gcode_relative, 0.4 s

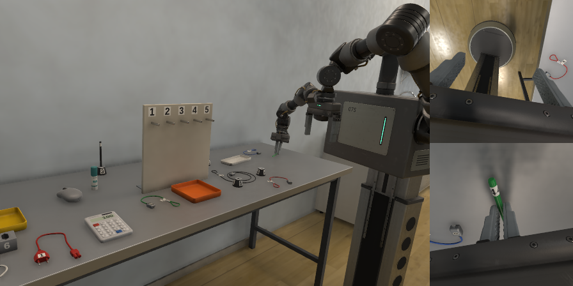R -104 -758 22, 28 19 -94, -57 82 0, 8. L 314 -40 304, 0 0 -100, 0 -100 0, 110. Base. Camera 1160 748 503, -46 -86 -23, -89 46 7

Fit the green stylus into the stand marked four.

T1 G91 G1 X0.6 Y4.6 Z75.6 A0.6 B-0.9 C-3.5 S0.0
